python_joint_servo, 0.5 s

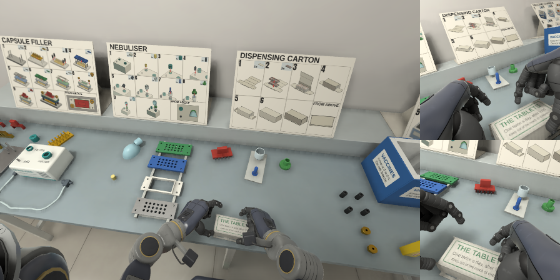R joints 21 -35 -22 118 16 -47 0, 324 -62 855, 3 47 -88, 100 -8 0, 46, tips 15 5 124, 15 89 126, 6 44 71, -10 41 62, -22 39 57. L joints 12 -34 -14 111 57 -37 -46, 334 22 870, 20 -55 -81, -91 21 -36, 46, tips 15 -5 124, 15 -88 126, 6 -44 74, -10 -40 66, -22 -39 59. Torso joints 654. Base. Camera 108 9 1512, 65 8 -76, 13 -99 0
right.servo_j([0.365, -0.610, -0.380, 2.053, 0.276, -0.825, 0.000])
right.gripper.move(0.046)
right.move_thumb(0.015, 0.005, 0.124)
right.move_index(0.015, 0.089, 0.126)
right.move_middle(0.006, 0.044, 0.071)
right.move_ring(-0.010, 0.041, 0.062)
right.move_little(-0.022, 0.039, 0.057)
left.servo_j([0.203, -0.597, -0.242, 1.931, 0.987, -0.649, -0.811])
left.gripper.move(0.046)
left.move_thumb(0.015, -0.005, 0.124)
left.move_index(0.015, -0.088, 0.126)
left.move_middle(0.006, -0.044, 0.074)
left.move_ring(-0.010, -0.040, 0.066)
left.move_little(-0.022, -0.039, 0.059)
torso.move(0.654)
base.move(0.000, 0.000, 0.000)

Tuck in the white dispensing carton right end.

right.servo_j([0.368, -0.569, -0.328, 2.109, 0.278, -0.966, -0.048])
right.gripper.move(0.030)
right.move_thumb(0.015, 0.017, 0.124)
right.move_index(0.015, 0.078, 0.126)
right.move_middle(0.006, 0.043, 0.075)
right.move_ring(-0.010, 0.040, 0.066)
right.move_little(-0.021, 0.039, 0.059)
left.servo_j([0.221, -0.583, -0.339, 1.969, 0.677, -0.650, -0.479])
left.gripper.move(0.047)
left.move_thumb(0.015, -0.004, 0.125)
left.move_index(0.015, -0.089, 0.126)
left.move_ring(-0.010, -0.040, 0.065)
left.move_little(-0.021, -0.039, 0.059)
